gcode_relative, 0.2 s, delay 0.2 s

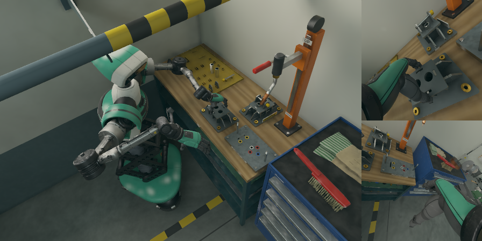R 420 -355 278, 0 0 -100, 100 0 0, 96, tips 15 -12 123, 21 106 124, 4 106 125, -13 107 122, -28 104 102. L 554 52 70, -2 1 -100, -87 -49 1, 90, tips 15 5 124, 23 -100 125, 6 -100 126, -10 -43 56, -22 -42 51. Base. Camera 503 -985 1217, -12 64 -76, 99 1 -15

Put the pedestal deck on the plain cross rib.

T2 G91 G1 X0.0 Y0.0 Z0.0 A0.0 B0.0 C0.0 S96.0
T2 M100 (thumb) -0.1 3.6 -1.2
T2 M100 (index) 0.1 -3.2 -1.1
T2 M100 (middle) 0.0 -2.4 0.0
